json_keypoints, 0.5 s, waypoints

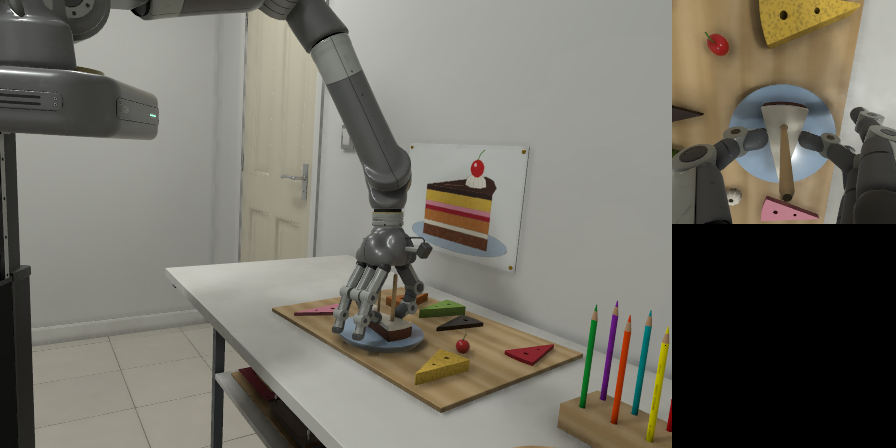R 589 147 53, 5 -11 -99, -85 -53 1, 36, tips 0 -32 159, 30 95 176, 0 28 160, -30 95 177. Base. Camera 403 -747 365, 8 99 -15, 100 -8 6
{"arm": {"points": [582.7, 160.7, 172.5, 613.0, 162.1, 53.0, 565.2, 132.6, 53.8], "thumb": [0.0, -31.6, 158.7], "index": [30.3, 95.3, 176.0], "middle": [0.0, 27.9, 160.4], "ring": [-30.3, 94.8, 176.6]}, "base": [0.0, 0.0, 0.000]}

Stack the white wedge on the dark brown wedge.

{"arm": {"points": [582.6, 160.8, 171.8, 653.3, 187.3, 51.7, 524.6, 107.6, 53.8], "thumb": [0.0, -86.3, 177.7], "index": [30.3, 121.8, 159.5], "middle": [0.0, 83.0, 180.0], "ring": [-30.3, 120.6, 160.9]}, "base": [-0.1, 0.0, 0.000]}
